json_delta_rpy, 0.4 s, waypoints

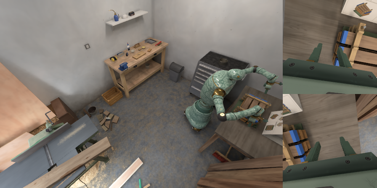R 490 -317 1043, 26 0 -97, -1 -100 0, 59. L 494 297 1041, 28 -1 -96, -1 -100 1, 46. Base. Camera 156 -1453 2236, -51 41 -75, 69 72 -8

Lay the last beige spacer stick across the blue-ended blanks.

{"right": {"position": {"x": 0.0, "y": -0.1, "z": 0.0}}, "left": {"position": {"x": 4.6, "y": 25.8, "z": 1.1}, "rotation": {"roll": 0.3, "pitch": 1.4, "yaw": 0.0}}, "base": {"forward": -0.1, "left": 0.0, "turn_left": 0.0}}
